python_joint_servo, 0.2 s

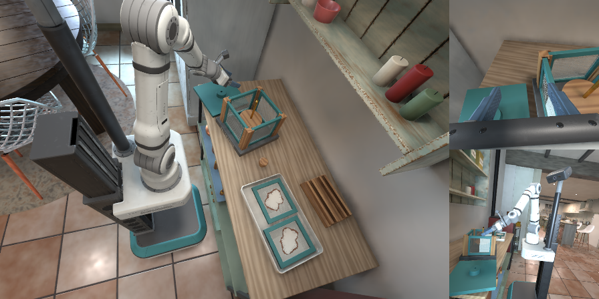R joints -55 11 132 -103 34 -47, 450 340 230, 80 18 -57, 22 -97 1, 75. Torso joints 530. Base. Camera 124 -370 880, 24 46 -86, 96 -27 13
arm.servo_j([-0.957, 0.187, 2.297, -1.805, 0.602, -0.820])
arm.gripper.move(0.075)
torso.move(0.530)
base.move(0.000, 0.000, 0.000)

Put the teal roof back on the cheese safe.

arm.servo_j([-1.072, 0.293, 2.228, -1.713, 0.691, -0.786])
arm.gripper.move(0.084)
